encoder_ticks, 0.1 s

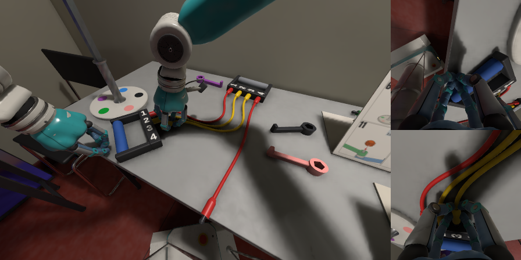R joints 84 14 -103 76 84 -50 -73, 442 23 20, 8 15 -98, -91 41 -1, 15, tips 0 -11 123, 12 0 123, 0 18 122, -15 0 122. L joints 79 55 -116 117 48 -32 -59, 376 195 19, 17 -28 -95, 93 37 6, 4, tips 0 9 124, 8 0 124, 0 -9 126, -1 0 118. Torso joints 445. Base. Head -8 48. Camera 155 -11 296, 66 -9 -74, -14 -99 0
3000,2210,875,2916,3006,1484,1213,15,0,-11,123,12,0,123,0,18,122,-15,0,122,2949,2672,723,3375,2597,1679,1378,4,0,9,124,8,0,124,0,-9,126,-1,0,118,445,0,0,2048,1956,2594

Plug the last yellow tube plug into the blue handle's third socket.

3000,2205,876,2916,3001,1485,1222,0,0,8,111,-14,0,105,0,-6,108,9,0,107,2949,2676,722,3378,2596,1679,1378,0,0,3,121,2,0,120,0,3,120,-3,0,120,445,0,0,2048,1958,2594
